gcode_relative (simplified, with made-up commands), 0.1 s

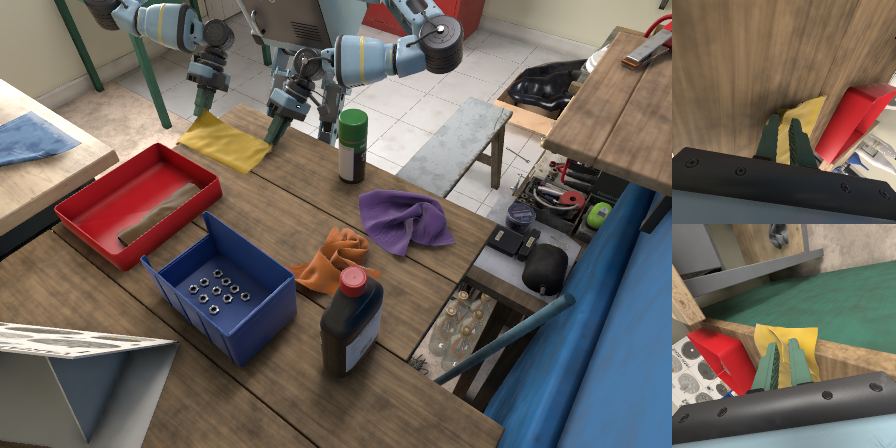R 443 -80 30, 66 -4 -75, -73 19 -65, 14. L 470 153 29, 59 -30 -75, 73 -18 65, 14. Base. Camera 1253 670 750, -60 -26 -75, -39 92 -1

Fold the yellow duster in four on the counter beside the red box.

T1 G91 G1 X-1.4 Y0.2 Z1.7
T2 G91 G1 X-1.4 Y0.8 Z1.7
